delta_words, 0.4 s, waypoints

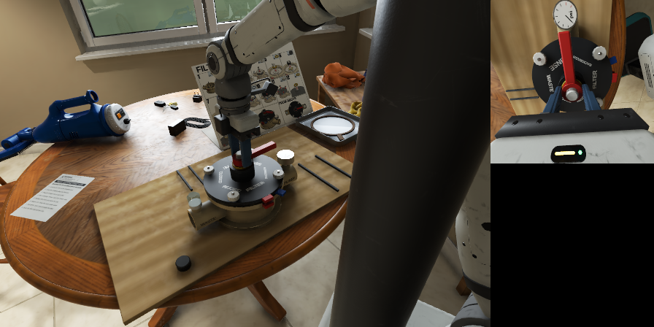R -46 364 550, -1 100 0, 53 0 -85, 39. Base. Camera 529, -6 57 82, 100 10 0

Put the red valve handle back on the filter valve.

R up 3 close 11 B500500500
